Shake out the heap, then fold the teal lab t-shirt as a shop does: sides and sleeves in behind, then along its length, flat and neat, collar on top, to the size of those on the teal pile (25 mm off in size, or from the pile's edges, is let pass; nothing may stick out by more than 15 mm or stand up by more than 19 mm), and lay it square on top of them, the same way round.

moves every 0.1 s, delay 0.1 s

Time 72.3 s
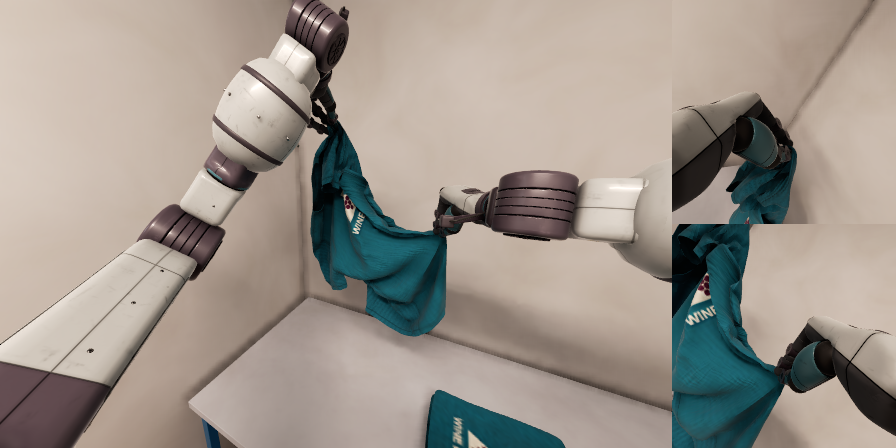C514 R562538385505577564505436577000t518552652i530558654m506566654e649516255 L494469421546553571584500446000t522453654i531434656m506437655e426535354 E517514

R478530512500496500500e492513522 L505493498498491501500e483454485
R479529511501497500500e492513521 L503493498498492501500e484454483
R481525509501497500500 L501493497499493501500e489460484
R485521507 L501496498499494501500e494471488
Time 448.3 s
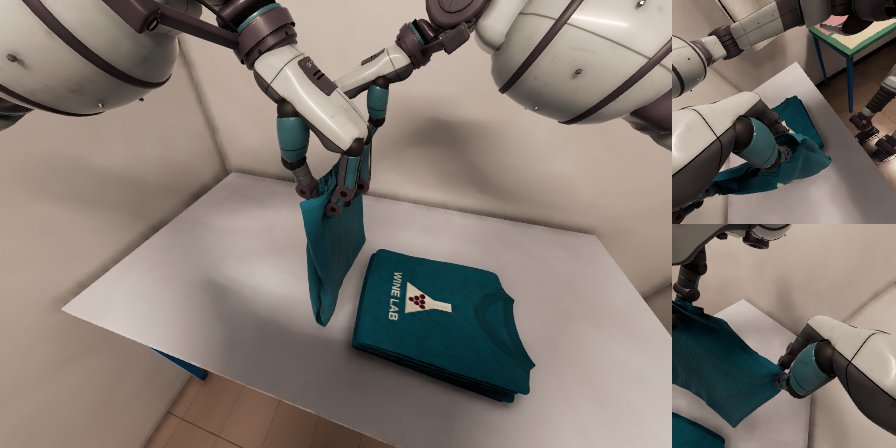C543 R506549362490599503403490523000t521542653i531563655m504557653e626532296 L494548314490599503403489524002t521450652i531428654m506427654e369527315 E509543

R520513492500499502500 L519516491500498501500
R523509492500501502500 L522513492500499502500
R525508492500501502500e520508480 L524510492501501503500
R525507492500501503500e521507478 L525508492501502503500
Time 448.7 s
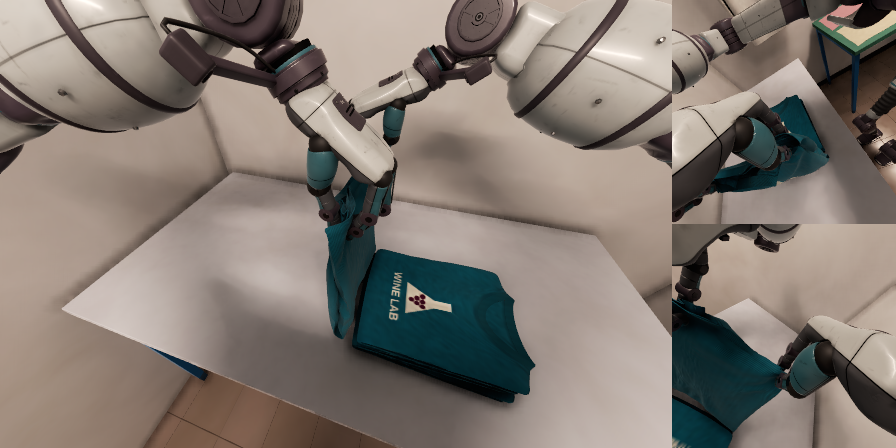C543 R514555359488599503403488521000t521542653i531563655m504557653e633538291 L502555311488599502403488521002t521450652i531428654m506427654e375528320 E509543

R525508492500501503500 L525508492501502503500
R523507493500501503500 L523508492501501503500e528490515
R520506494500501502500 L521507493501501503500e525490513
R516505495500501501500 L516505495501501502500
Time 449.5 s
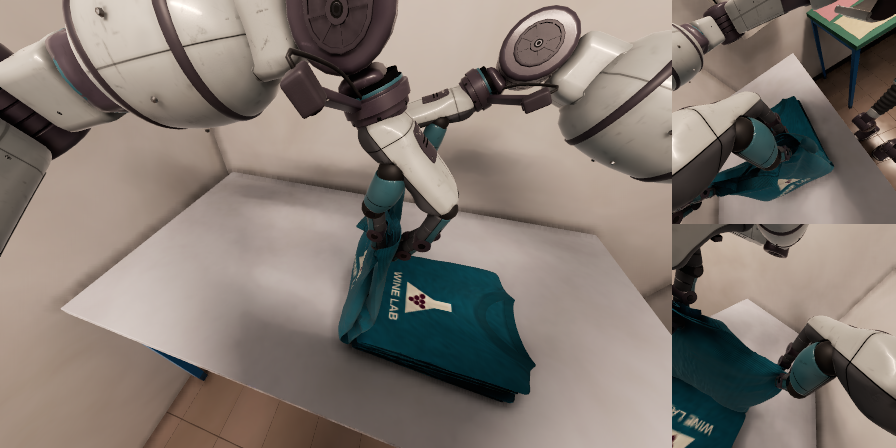C543 R529560354482598504405482524000t521542653i531563655m504557653e645543277 L517560306481598505405480524002t521450652i531428654m506427654e394523330 E509543

R500500500
hold
hold
hold
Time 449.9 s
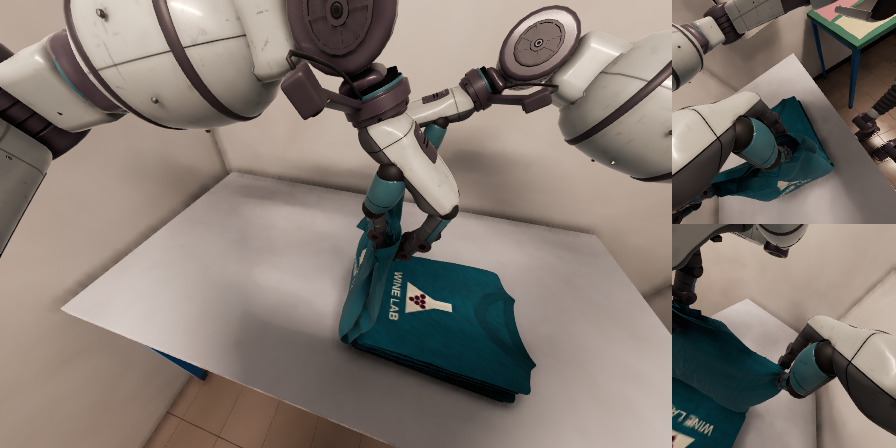C543 R529560354482598504405482524000t521542653i531563655m504557653e645543277 L517560306481598505405480523002t521450652i531428654m506427654e394523330 E509543

hold
hold
hold
hold
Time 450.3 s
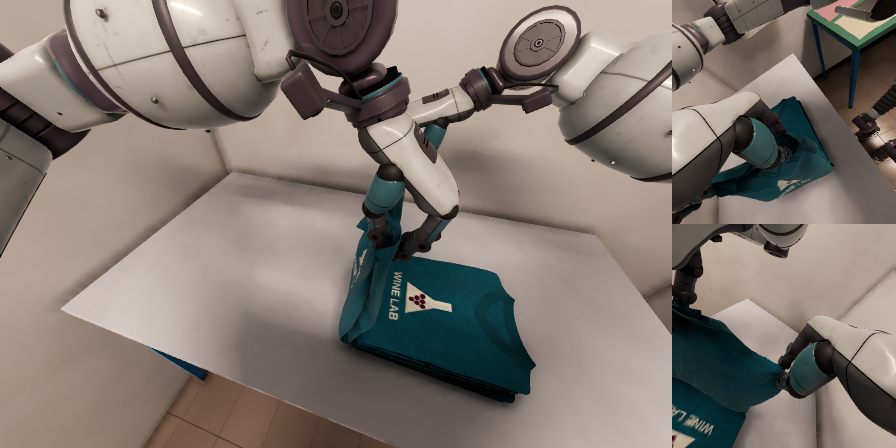C543 R529560354482598504405482524000t521542653i531563655m504557653e645543277 L517560306481598505405480524002t521450652i531428654m506427654e394523330 E509543

L501500500500500501500
R504501499501500501500 L504502499
R509504497 L509504497500501502500
R516507495501501502500 L514507495500501503500
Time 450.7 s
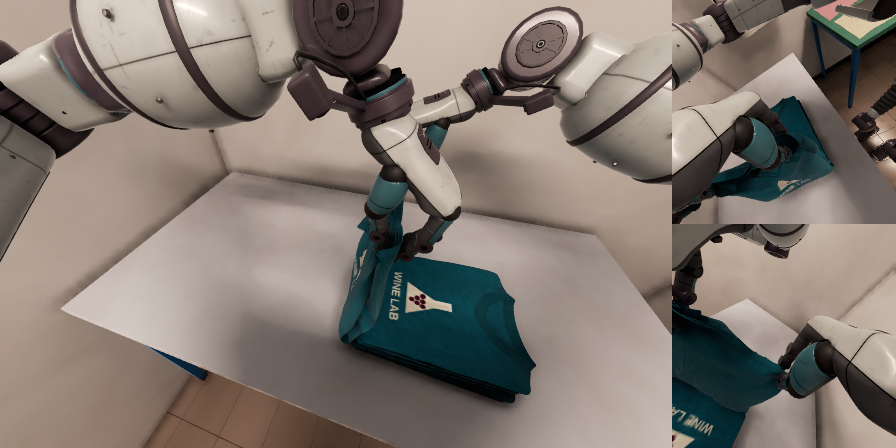C543 R530560354482598505405481524000t521542653i531563655m504557653e645543276 L518560306480598505405479523002t521450652i531428654m506427654e395523330 E509543

R520509494501501503500e514506478 L519509494501501504500
R524510493501501504500e516507474 L523511493502501505500
R525511492501501505500e517509471 L525512492502501505500
R526514492501501505500 L525513492501502505500
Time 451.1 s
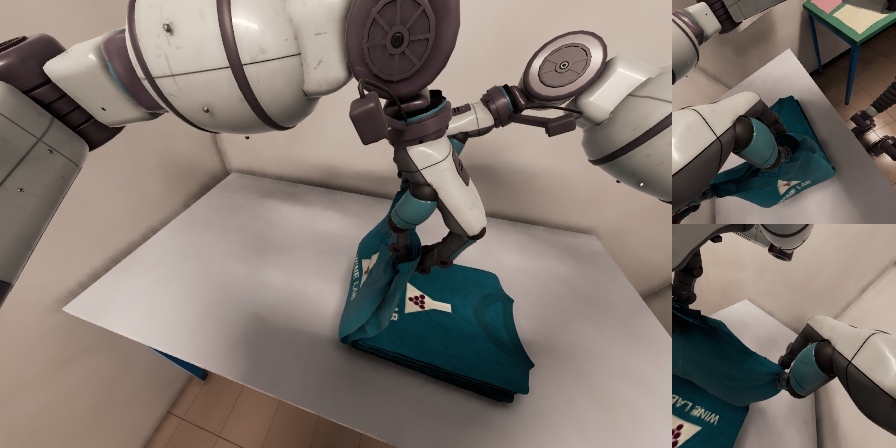C543 R538564352477597507406477525000t521542653i531563655m504557653e650546269 L525565304474596507407473525002t521450652i531428654m506427654e405521334 E509543

R527512492501501504500 L525512492501502505500
R526512492501501504500 L525512492501501505500t504469486i498521491
R526512492501501504500 L524514492502501505500
R525515492501501504500 L523515493502501505500
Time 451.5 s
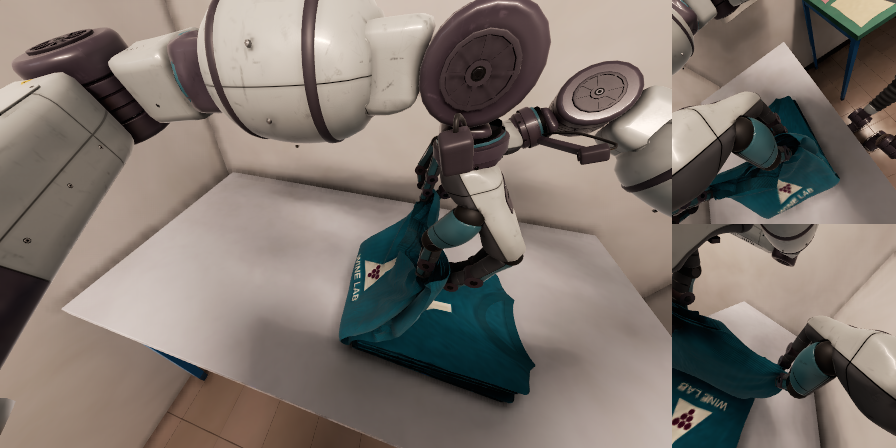C543 R548569349471595509408470526000t521542653i531563655m504557653e656551256 L535570300467594509410466526002t521450652i530428654m506427654e421520338 E509543

R524517492501501504500 L522517493502501505500e535497504
R522518492501500504500 L522518493502501505500i500522491e535497503
R522519493501500505500 L522518493502501505500e536499502
R522519494501501505500 L521519493501501505500e535500501
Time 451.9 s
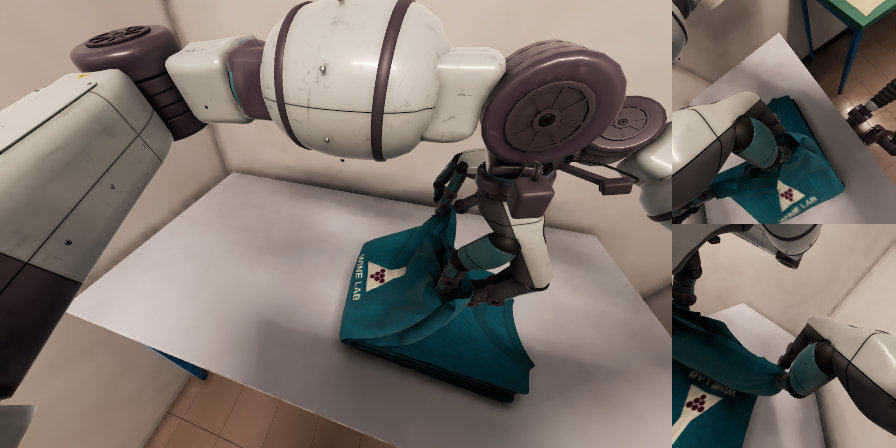C543 R558576346466593511410464526000t521542653i531563655m504557653e661554245 L544577298460591512413458526002t520450652i529428654m506427654e436519340 E509543

R523519493501501504500 L521519493501501505500
R523517493502501504500 L522517493502501505500
R522520492501500504500 L521519492502501505500
R522519493501500505500 L522519493502500504500
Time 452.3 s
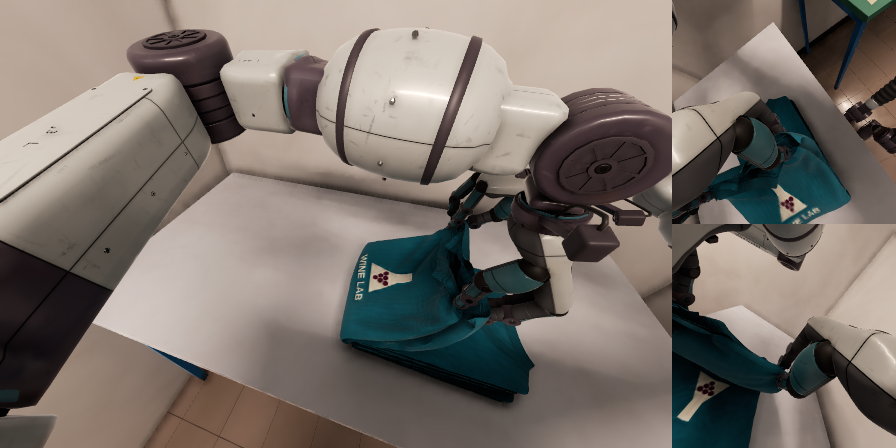C543 R567584343460591513413458526000t521543653i531563655m504557653e664557235 L553585295453587514417451526002t520450652i528428654m506427654e452520340 E509543

R522519493501500504500 L521520494502500504500
R521520494501500504500 L520520494502500504500m501510496
R520520494501500503500e503500485 L519520494502500504500
R520521494501500503500e503498486 L519520493501500504500
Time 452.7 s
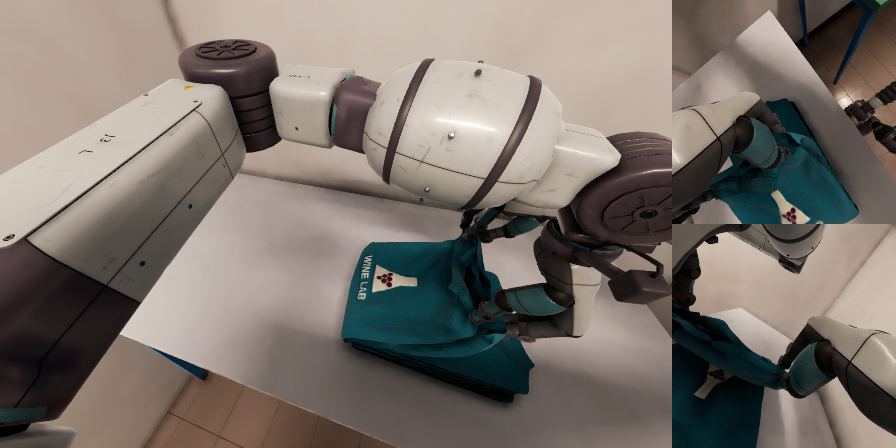C543 R575592340454588514416452526000t521543653i531564655m504557653e665558226 L561593293447583516421445525002t520450652i528429654m506427654e466522339 E509543

R520521494501500503500 L519520494501501504500e529516495
R520522493501500503500 L519520494502501504500e529527495
R520522494501500503500 L520521494502500503500e527536495
R520522494500500503500 L520521493501500503500e525538494
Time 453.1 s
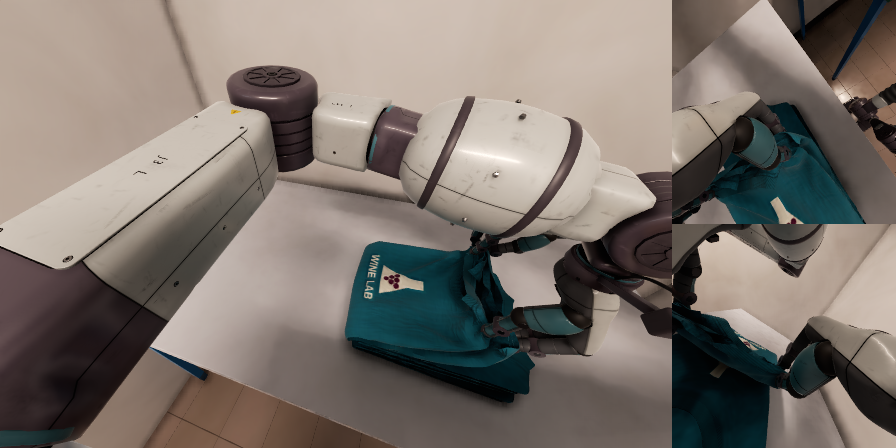C543 R583601338450585516419448525000t521543653i531564655m504557653e666558221 L569601290442579518424439524002t520450652i528429654m507427654e478529336 E509543

R519521494500500502500 L518521494501500503500e525538492
R518519495500500502500 L517519494501500502500e521536492
R515518495 L515517495501500501500e518527492
R512514496501500501500 L511513496501501501500e513513494
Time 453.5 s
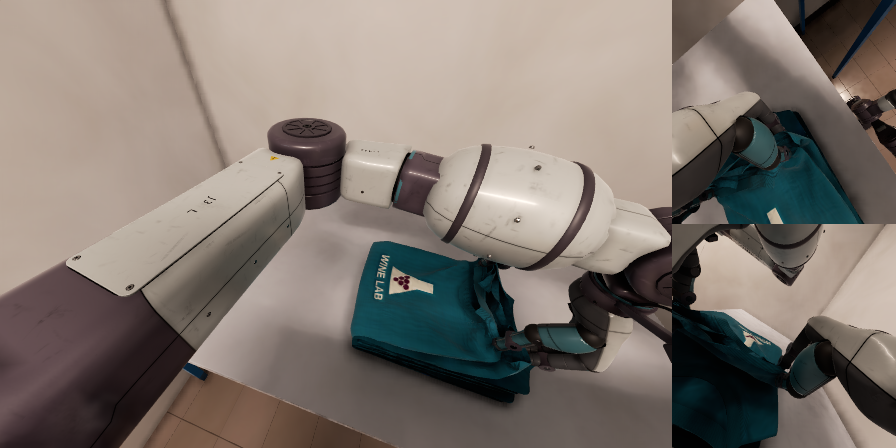C543 R591609335447583516421444525000t521543653i531564655m504557653e666559217 L576609288439577518427436523002t520450652i528429654m507428654e488544333 E509543

R508510497 L507510497e511503495
R504505498 L504506499e504502498
hold
R500501500 L500500500
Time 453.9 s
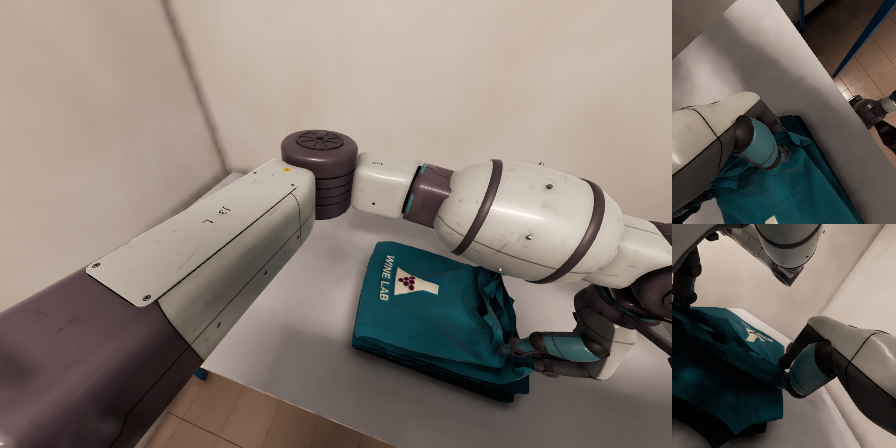C543 R594613334446583517421443524000t521543653i531564655m504557653e666559216 L579613287438576519427435523002t520450652i528429654m507428654e492548332 E509543

hold
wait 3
L501500500
hold
hold
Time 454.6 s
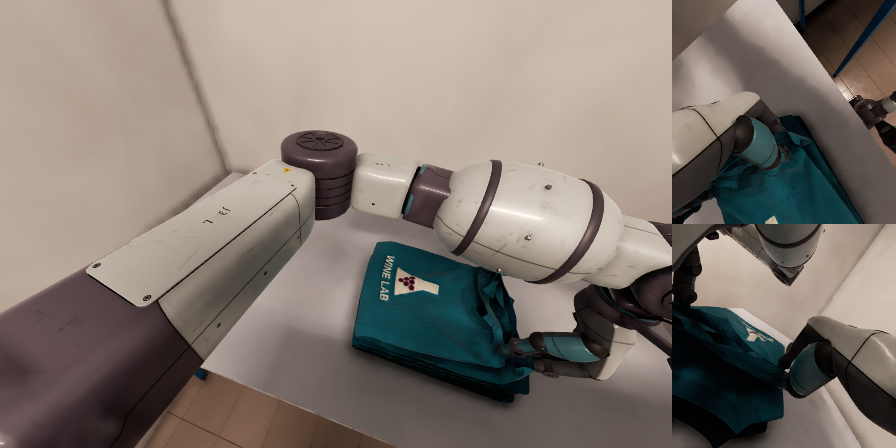C543 R594613334446583517421444524000t521543653i531564655m504557653e666559216 L579613287438576519427435523002t520450652i528429654m507428654e492548331 E509543

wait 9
R501501500 L501501500
R503504499 L503504499
R505506498 L505507498500499501500e505509497
R507508498499500501500 L506508497501499501500e506514496
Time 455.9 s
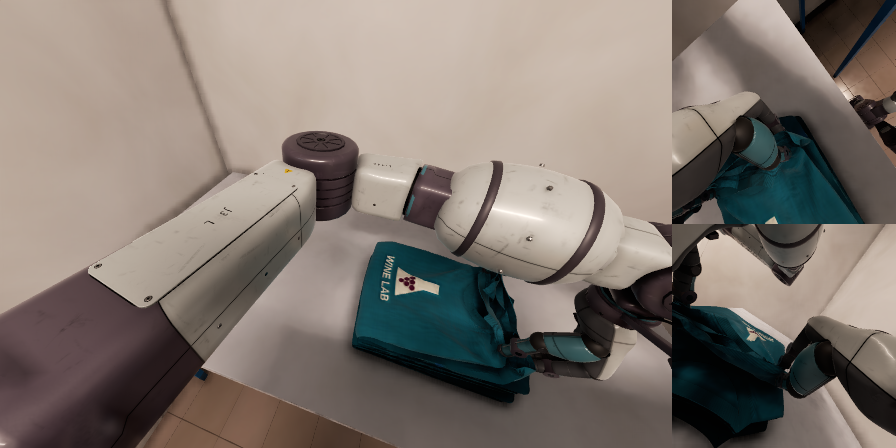C543 R594613334447583517421444524000t521543653i531564655m504557653e666559216 L580613287438576519427435523002t520450652i528429654m507428654e493548331 E509543

R507509498 L506509497501500501500e507517495
R506509498 L507508498e507516495
R505507499 L505507498e506511496
R504505499 L504505498e505505497
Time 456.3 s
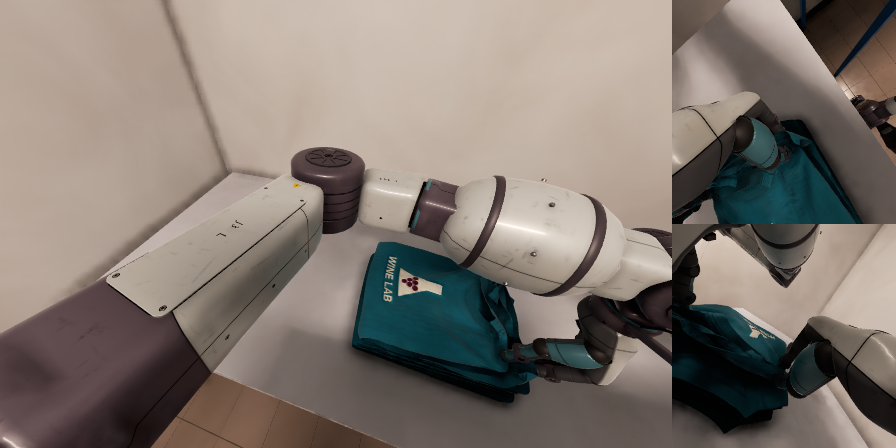C543 R597617333446582517422443525000t521543653i531564655m504557653e666560215 L582617286437575519428434522002t520450652i528429654m507427654e495555329 E509543

R503503499
L501501500500500500500
Lt505468485
hold
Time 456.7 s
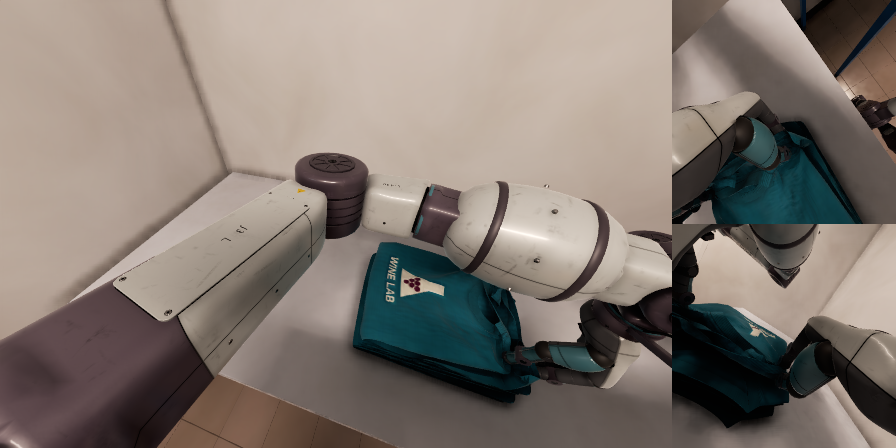C543 R598618333445582517422443525000t521543653i531564655m504557653e666560215 L583618285437575520428434522002t520450652i528429654m507428654e497556329 E509543

hold
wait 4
R500499500t504534486 L501498500
R500496500t503526490i498482492m502498497 L501495500t504478490i501515494m500505497
R500495500t501507497i499503499m501512500 L500494500t502498497i501501498m499497499
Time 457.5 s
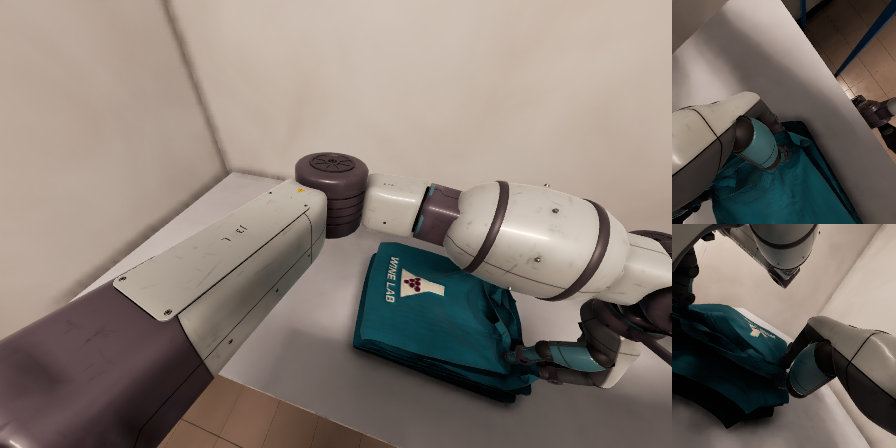C543 R598617333445582517422443525000t521543653i531564655m504557653e666560215 L583617285437575520428434522002t520450652i528429654m507428654e497556328 E509543

R500496500t500492500i499516499m500523502 L500496500t501514501i501490501m499490501
R500497500t500488501i499518500m501517500 L500497500t501517501i500487501m499490501
R500497500t501485502i500517498m502519501 L500497500t501518502i500488501m500491501
R500497500t500492501i500507499m501508500 L500497500t500508501i500495500m500497500
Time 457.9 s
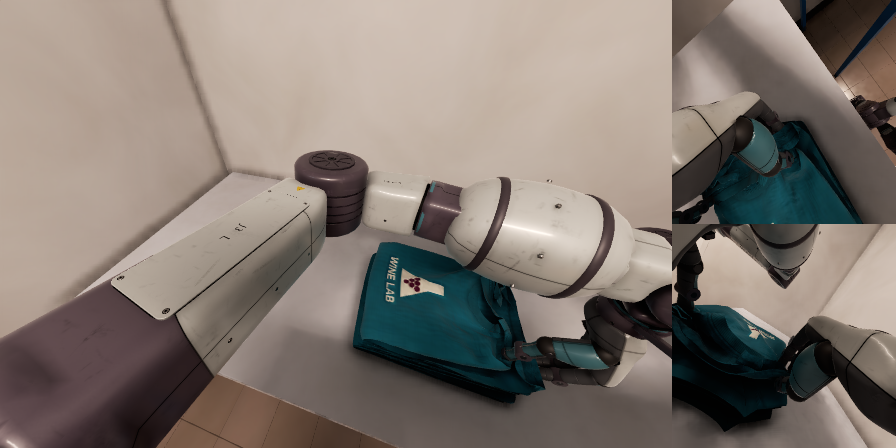C543 R598616333446582517421443525023t521536653i530581655m505578654e666559215 L583616285437575519428434522025t521463653i530419655m505418654e496555329 E509543

R500497500t500498500i500501500m500504501 L500498500t500502500i500499500
R500498500t500501500i500498501 L500498500i500501500m500501500
R500498500 L500498500t500499500
R500498500t500501500 L500498500t500499500i500501500
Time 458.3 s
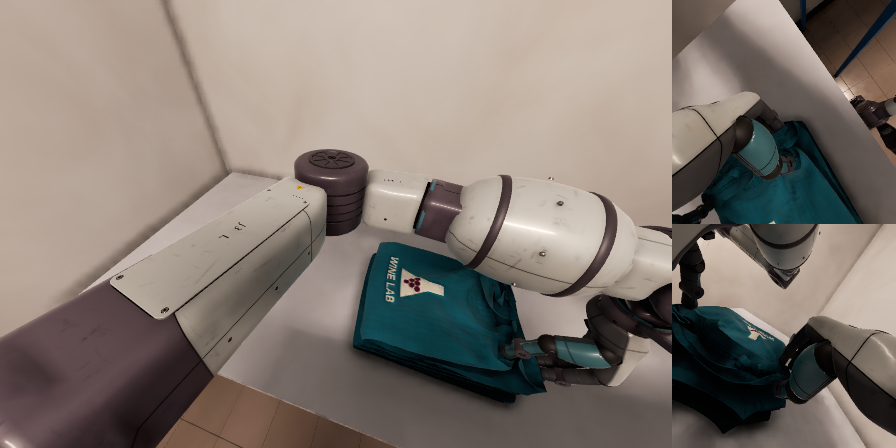C543 R598615333446582517421443525032t521532653i530584655m506584655e666559215 L583615285437575519428434522032t522468653i530416655m506416654e497554329 E509543

hold
L500499500
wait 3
R502500499 L502500500
R504500499 L504500499
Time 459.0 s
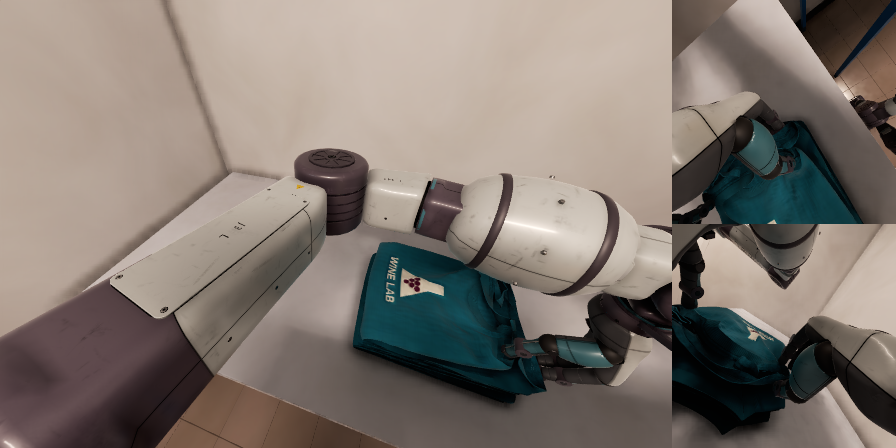C543 R598614333446582517421443525031t521532653i530583655m506584655e666559215 L583614285437575519428434522031t522468653i530417655m506416654e497554329 E509543

R507500498 L506501498
R509501497 L508501497500500499500
R510501497 L510501497
R510501497 L511500497500500499500
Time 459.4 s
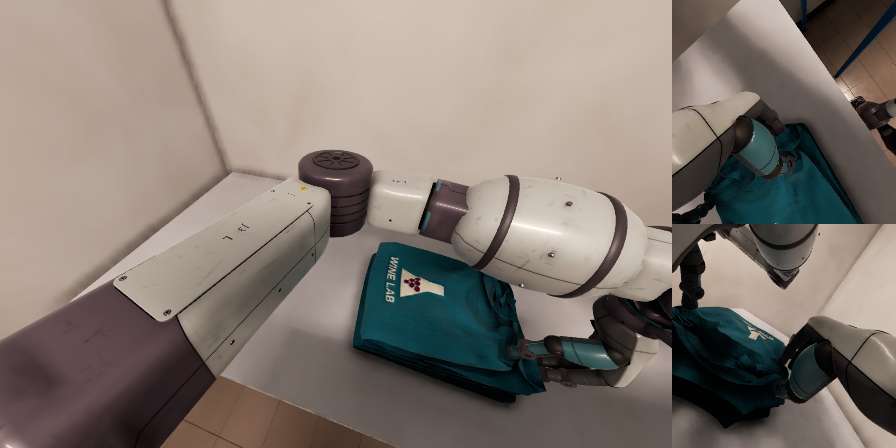C543 R600614332446582517421443525031t521532653i530583655m506584655e666558214 L585614285437575519428434522031t522468653i530417655m506416654e498554328 E509543

R511501497 L511501497499500499500
R512501496 L511501497499500498500
R511501496 L512501496
R511500497 L512501496500500498500
